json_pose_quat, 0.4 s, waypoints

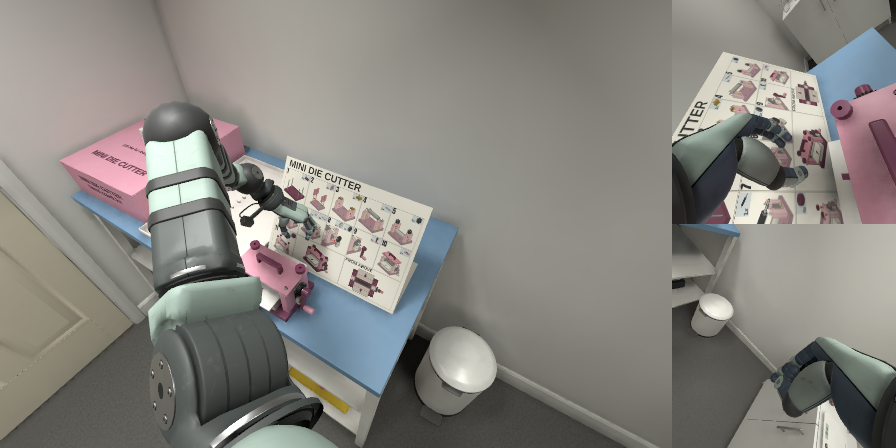R 392 -411 244, -1 0 -100, 94 35 -1, 0, tips 18 37 68, 15 38 104, 5 37 62, -9 34 56. L 337 570 151, 0 0 -100, -82 57 0, 38, tips 13 -14 104, 20 -65 105, 5 -65 105, -9 -34 55. Base. Head 54 46. Camera 100 67 755, 41 57 -72, 81 -58 0
{"right": {"position": [0.392, -0.411, 0.244], "rotation": [0.002, -0.569, -0.822, 0.003], "gripper": 0.000, "thumb": [0.018, 0.037, 0.068], "index": [0.015, 0.038, 0.104], "middle": [0.005, 0.037, 0.062], "ring": [-0.009, 0.034, 0.056]}, "left": {"position": [0.337, 0.570, 0.151], "rotation": [0.002, -0.461, 0.887, 0.001], "gripper": 0.038, "thumb": [0.013, -0.014, 0.104], "index": [0.020, -0.065, 0.105], "middle": [0.005, -0.065, 0.105], "ring": [-0.009, -0.034, 0.055]}, "base": [0.000, 0.000, 0.000], "head": [0.948, 0.799]}

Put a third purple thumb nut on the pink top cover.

{"right": {"thumb": [0.019, 0.037, 0.067], "index": [0.014, 0.039, 0.104]}, "left": {"position": [0.344, 0.586, 0.149], "rotation": [0.002, -0.647, 0.763, 0.002]}, "head": [0.947, 0.799]}
